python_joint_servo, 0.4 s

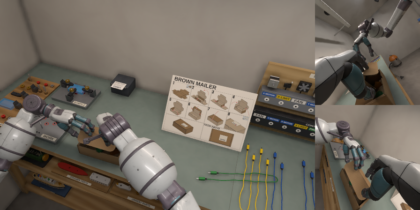R joints 88 45 -63 115 58 -62 27, 716 -45 189, 12 12 -99, 76 62 16, 42, tips 21 27 153, 30 89 154, 6 89 154. L joints 55 17 -5 89 92 -87 -64, 735 90 130, 10 -63 -77, -2 78 -63, 72, tips 21 -12 153, 30 -104 155, 6 -104 155. Torso joints 472. Base. Camera 137 -465 1009, 70 24 -68, 35 -94 3
right.servo_j([1.537, 0.787, -1.096, 2.003, 1.010, -1.083, 0.471])
right.gripper.move(0.042)
right.move_thumb(0.021, 0.027, 0.153)
right.move_index(0.030, 0.089, 0.154)
right.move_middle(0.006, 0.089, 0.154)
left.servo_j([0.952, 0.291, -0.088, 1.556, 1.607, -1.523, -1.113])
left.gripper.move(0.072)
left.move_thumb(0.021, -0.012, 0.153)
left.move_index(0.030, -0.104, 0.155)
left.move_middle(0.006, -0.104, 0.155)
torso.move(0.472)
base.move(0.000, 0.000, 0.000)

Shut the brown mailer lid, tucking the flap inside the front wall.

right.servo_j([1.572, 0.673, -1.147, 1.953, 0.846, -1.293, 0.747])
right.move_index(0.030, 0.090, 0.154)
left.servo_j([0.952, 0.291, -0.089, 1.557, 1.605, -1.523, -1.113])
left.gripper.move(0.071)
left.move_index(0.030, -0.103, 0.155)
left.move_middle(0.006, -0.104, 0.154)
